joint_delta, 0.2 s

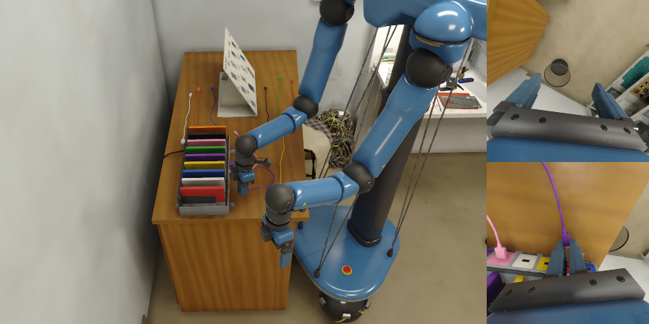R joints -19 13 84 -1 -92 21, 506 -73 791, 7 0 -100, 3 100 0, 11. L joints 10 25 90 0 -115 -10, 565 297 928, 0 0 -100, 0 100 0, 94. Torso joints 699. Base. Camera 923 887 1915, -30 -67 -68, -91 42 -1

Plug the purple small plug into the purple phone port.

R507496523513486509489 L499490510539498507460 B500500500
